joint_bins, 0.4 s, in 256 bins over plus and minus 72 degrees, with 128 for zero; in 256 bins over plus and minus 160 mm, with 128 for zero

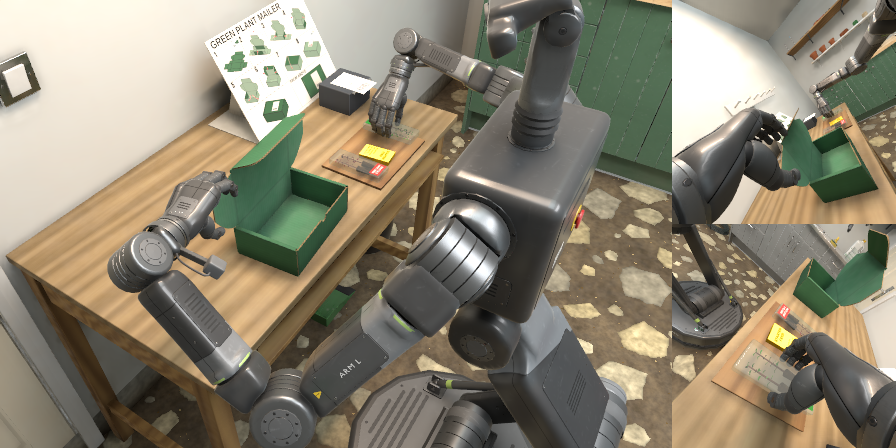R joints 45 55 -28 61 96 -100 -95, 444 -444 887, 0 0 -100, -3 100 0, 51, tips 15 12 125, 21 78 125, 4 79 125, -13 78 122, -28 75 109. L joints 31 39 6 101 112 -86 -47, 430 227 1098, 15 -65 -74, -17 73 -67, 56, tips 15 -11 124, 21 -82 125, 4 -82 125, -13 -83 122, -28 -85 109. Torso joints 317. Base. Camera -131 748 1767, 39 -61 -69, -84 -53 0

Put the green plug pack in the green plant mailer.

118 137 137 165 131 148 183 96 128 128 128 128 128 128 128 128 128 128 128 128 128 128 128 128 128 128 128 128 128 128 149 128 128 128 128 128 128 128 128 128 128 128 128 128 128 128 128 128 128 128
